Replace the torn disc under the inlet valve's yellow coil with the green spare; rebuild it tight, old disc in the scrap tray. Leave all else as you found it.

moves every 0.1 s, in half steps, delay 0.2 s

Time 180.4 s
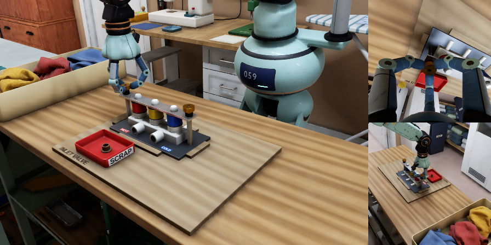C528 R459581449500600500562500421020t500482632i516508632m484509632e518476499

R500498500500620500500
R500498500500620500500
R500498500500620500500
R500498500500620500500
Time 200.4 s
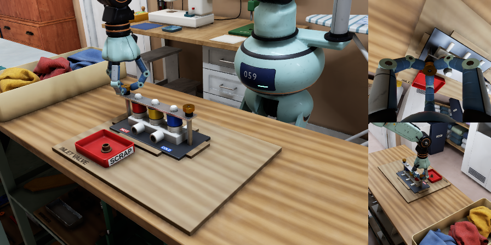C528 R459582449500600500561500421019t500482631i516508631m485509631e517477498

R501498501500604500500
R500498500500604500500
R500498500500604500500
R500498500500604500500
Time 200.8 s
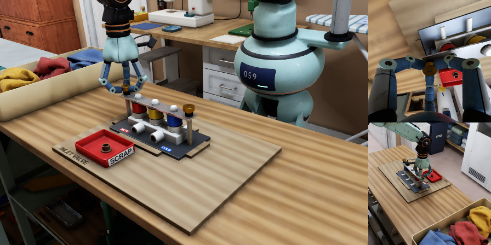C528 R459582449500600500498500400019t500482631i516508631m485509631e517477498

R500498500499604501500
R501498499499604501500
R501498499500604500500i479492485m516489487
R501498499500602500500
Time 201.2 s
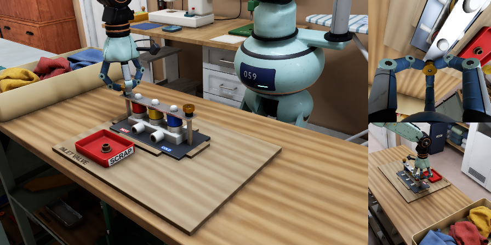C528 R459582449500600500422500438019t500482631i516507631m486509631e517477498

R501498499500604500500
R500498500500604500500
R499498499500604500500
R499498499500606500500
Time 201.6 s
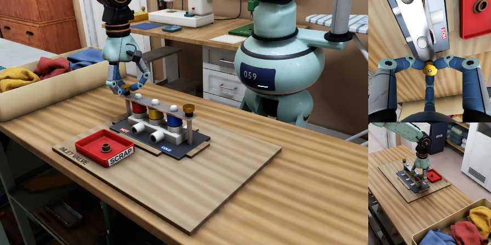C528 R459582449500600500400500509019t500482631i516508631m485509631e517477498

R499498499500604500500
R499498499500604500500
R499498499501590501500
R499498499501564501500
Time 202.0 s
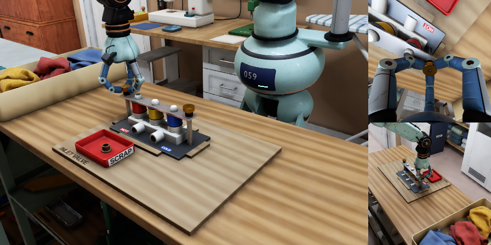C528 R460582449501600500435500576019t500482631i517507631m486509631e517477498

R497498500500542500500
R500500500500486500500i478494484m514487487
hold
Ri479496485m516486486
